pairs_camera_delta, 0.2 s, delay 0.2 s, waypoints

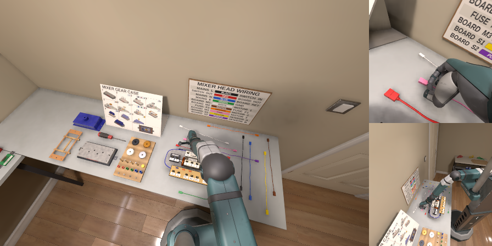R 22 118 1028, -29 45 85, 23 -83 51, 0, tips 18 39 106, 19 52 108, 6 43 74. Base. Head 82 58. Camera 931, 0 -53 -85

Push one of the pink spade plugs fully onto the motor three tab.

position x=+0 y=+1 z=+2 rotation rx=-0.2 ry=+0.4 rz=+0.5 thumb thumb_x=+2 thumb_y=+15 thumb_z=-10 index index_x=+3 index_y=-15 index_z=-11 middle middle_x=+0 middle_y=+0 middle_z=-2 | base forward=+0 left=+0 turn_left=+0.0 | head pan=-0.5 tilt=+0.0
